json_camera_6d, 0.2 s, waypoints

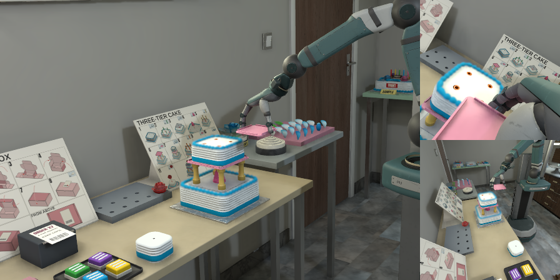R 148 -39 1630, -11 99 7, -75 -13 65, 96, tips 15 -15 122, 21 97 125, 4 98 125. Base. Camera 1413, -5 -97 -25
{"arm": {"position": [0.148, -0.039, 1.630], "rotation": [-0.655, -0.016, -0.755, -0.748, -0.129, 0.651], "gripper": 0.096, "thumb": [0.015, -0.015, 0.122], "index": [0.021, 0.097, 0.125], "middle": [0.004, 0.098, 0.125]}, "base": [0.000, 0.000, 0.000]}

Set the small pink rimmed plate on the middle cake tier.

{"arm": {"position": [0.107, -0.042, 1.649], "rotation": [-0.658, -0.021, -0.753, -0.745, -0.130, 0.655], "gripper": 0.082, "thumb": [0.016, -0.005, 0.125], "index": [0.020, 0.091, 0.126], "middle": [0.004, 0.093, 0.125]}, "base": [0.000, 0.000, 0.000]}
